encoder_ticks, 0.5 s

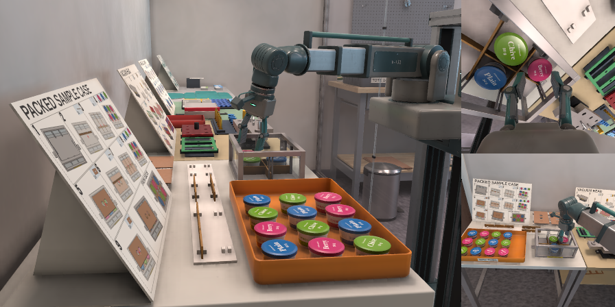R joints -29 92 94 89 -13 -88 -16, 653 268 77, 17 -17 -97, 68 -69 24, 49. Torso joints 650. Camera 832 1409 328, -11 -97 -24, -99 11 0
1723,3090,94,89,1896,1050,1865,49,650

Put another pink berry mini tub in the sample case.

1628,3144,109,103,1936,968,1971,60,650
